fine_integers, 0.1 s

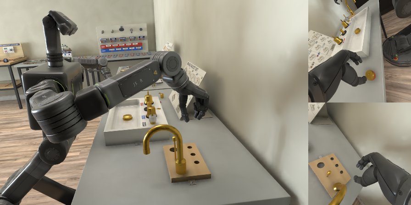R 542 -336 223, 1 0 -100, 92 39 1, 27, tips 15 26 125, 24 68 126, 6 68 125, -10 41 66, -21 39 60. L 183 467 92, 1 -1 -100, -50 87 -2, 48, tips 15 -15 125, 24 -78 125, 6 -78 125, -10 -40 66, -21 -39 59. Base. Camera 367 -1003 519, 7 94 -33, 99 -10 -6
54205,-33612,22272,17273,26201,116,2746,1516,2563,12463,2352,6833,12569,642,6783,12529,-960,4058,6610,-2127,3932,5967,18320,46669,9198,-8063,30326,-239,4751,1480,-1515,12450,2395,-7757,12548,644,-7774,12516,-977,-3981,6572,-2122,-3894,5944,0,0,0

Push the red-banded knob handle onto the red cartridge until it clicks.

54225,-33637,22237,17276,26203,108,2730,1490,2554,12469,2344,6782,12594,638,6766,12557,-961,4059,6619,-2106,3934,5975,17781,47648,8126,-7969,30361,-89,4713,1474,-1545,12448,2396,-7740,12546,646,-7765,12517,-981,-3979,6560,-2097,-3887,5950,5,9,4
